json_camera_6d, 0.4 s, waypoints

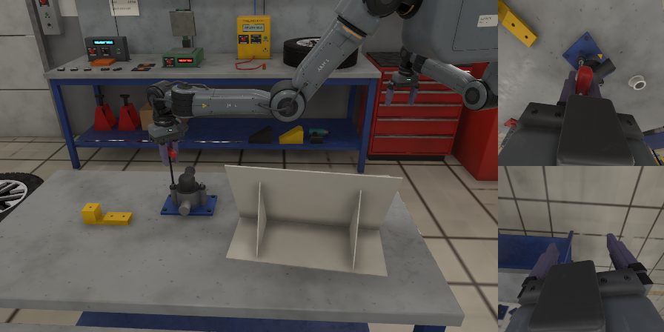R 635 -270 1580, -1 84 54, 98 -9 15, 94. L -246 -19 1167, 2 89 46, 82 -28 50, 22. Base. Camera 1554, -2 -88 -47
{"right": {"position": [0.635, -0.270, 1.580], "rotation": [-0.173, -0.535, 0.827, 0.985, -0.085, 0.151], "gripper": 0.094}, "left": {"position": [-0.246, -0.019, 1.167], "rotation": [-0.576, -0.368, 0.730, 0.817, -0.283, 0.502], "gripper": 0.022}, "base": [0.000, 0.000, 0.000]}

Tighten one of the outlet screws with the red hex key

{"right": {"position": [0.635, -0.270, 1.580], "rotation": [-0.173, -0.536, 0.827, 0.985, -0.085, 0.151], "gripper": 0.094}, "left": {"position": [-0.246, -0.019, 1.167], "rotation": [-0.640, -0.344, 0.686, 0.768, -0.312, 0.560], "gripper": 0.000}, "base": [0.000, 0.000, 0.000]}
